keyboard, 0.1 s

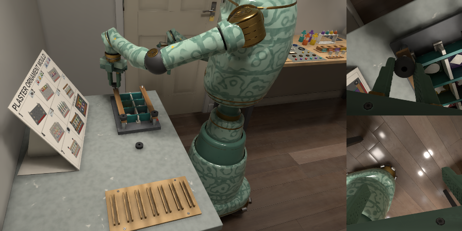R 39 688 1490, 0 100 0, 13 0 99, 110. L -223 579 1045, 0 100 0, 94 0 -33, 29. Base. Camera 679, 5 58 82, 100 -8 0

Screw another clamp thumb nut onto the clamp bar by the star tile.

L> d1 f2 x28
